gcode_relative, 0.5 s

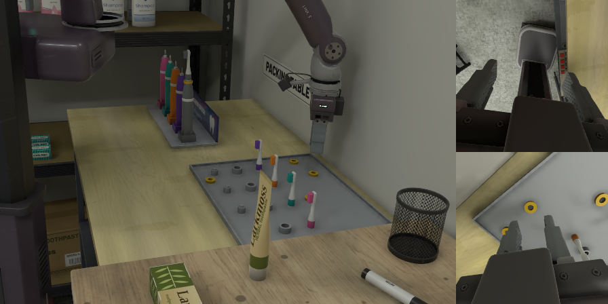R 123 -672 85, 1 1 -100, -100 8 -1, 35. L 334 102 327, 0 0 -100, 0 -100 0, 94. Base. Camera -1050 -503 549, 92 3 -39, 5 -100 5

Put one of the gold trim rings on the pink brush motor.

T1 G91 G1 X-0.6 Y0.6 Z-24.9 A-0.2 B0.1 C0.4 S34.7
